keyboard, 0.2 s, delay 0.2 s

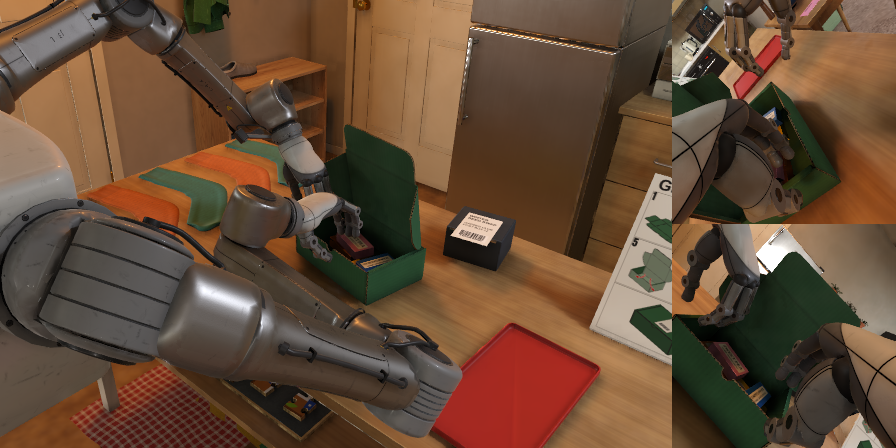R 13 568 911, 40 88 25, 52 -45 73, 45, tips 14 20 134, 25 81 135, 6 82 135, -11 82 131. L -45 600 1091, 10 99 9, -62 0 79, 34, tips 14 -26 134, 25 -76 135, 7 -76 135, -12 -77 131. Base. Camera 700, 1 50 86, 100 -3 0

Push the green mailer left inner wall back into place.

L> f7 w1 x4 thumb 1 -4 0 index 0 3 0 middle 0 3 0 ring 0 4 0
